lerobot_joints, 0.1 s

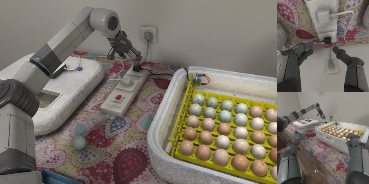R joints 67 51 -18 132 122 -54 61, 559 -55 237, 1 99 -12, 100 -1 1, 126, tips 0 -75 146, 12 74 147, -12 74 147. L joints 84 96 -38 67 -98 79 92, 581 807 157, 42 29 -86, -52 85 3, 51, tips 0 35 145, 12 -34 147, -12 -34 147. Torso joints 41. Camera 320 57 598, 28 73 -62, 92 -40 -5
{"right_j1.pos": 66.6, "right_j2.pos": 50.7, "right_j3.pos": -17.5, "right_j4.pos": 131.6, "right_j5.pos": 121.7, "right_j6.pos": -54.4, "right_j7.pos": 61.4, "right_grip.pos": 100, "right_thumb_x.pos": 0.0, "right_thumb_y.pos": -74.9, "right_thumb_z.pos": 145.6, "right_index_x.pos": 11.5, "right_index_y.pos": 73.6, "right_index_z.pos": 146.7, "right_middle_x.pos": -11.5, "right_middle_y.pos": 73.6, "right_middle_z.pos": 146.7, "left_j1.pos": 84.3, "left_j2.pos": 96.4, "left_j3.pos": -37.7, "left_j4.pos": 66.9, "left_j5.pos": -97.9, "left_j6.pos": 79.1, "left_j7.pos": 91.6, "left_grip.pos": 41, "left_thumb_x.pos": 0.0, "left_thumb_y.pos": 34.9, "left_thumb_z.pos": 145.3, "left_index_x.pos": 11.5, "left_index_y.pos": -33.7, "left_index_z.pos": 146.8, "left_middle_x.pos": -11.5, "left_middle_y.pos": -33.7, "left_middle_z.pos": 146.8, "t1.pos": 40.9}

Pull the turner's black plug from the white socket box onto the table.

{"right_j1.pos": 66.6, "right_j2.pos": 50.7, "right_j3.pos": -17.5, "right_j4.pos": 131.6, "right_j5.pos": 121.8, "right_j6.pos": -54.4, "right_j7.pos": 61.4, "right_grip.pos": 100, "right_thumb_x.pos": 0.0, "right_thumb_y.pos": -74.9, "right_thumb_z.pos": 145.6, "right_index_x.pos": 11.5, "right_index_y.pos": 73.6, "right_index_z.pos": 146.8, "right_middle_x.pos": -11.5, "right_middle_y.pos": 73.6, "right_middle_z.pos": 146.8, "left_j1.pos": 86.7, "left_j2.pos": 85.0, "left_j3.pos": -31.4, "left_j4.pos": 55.4, "left_j5.pos": -112.2, "left_j6.pos": 83.4, "left_j7.pos": 94.5, "left_grip.pos": 41, "left_thumb_x.pos": 0.0, "left_thumb_y.pos": 35.5, "left_thumb_z.pos": 145.9, "left_index_x.pos": 11.5, "left_index_y.pos": -33.6, "left_index_z.pos": 147.0, "left_middle_x.pos": -11.5, "left_middle_y.pos": -33.6, "left_middle_z.pos": 147.0, "t1.pos": 40.8}
